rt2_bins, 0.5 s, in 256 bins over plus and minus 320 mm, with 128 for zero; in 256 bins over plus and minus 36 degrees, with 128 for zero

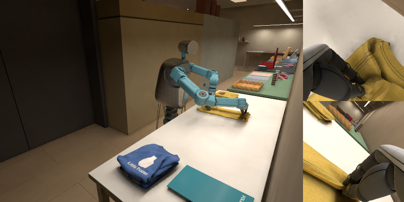R 641 -188 828, 17 37 -91, 37 83 41, 0, tips 15 39 125, 22 48 125, 5 47 126. L 366 -161 844, 13 39 -91, 28 87 41, 0, tips 15 -37 125, 22 -50 126, 3 -46 123. Base. Camera 364 -1665 1413, -31 89 -34, 94 33 -1

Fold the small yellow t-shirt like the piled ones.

0 128 127 128 128 128 128 254 128 128 128 128 128 128 128 128 128 128 128 128 128 128 128 254 128 128 129 128 128 128 128 128 128 128 128 128
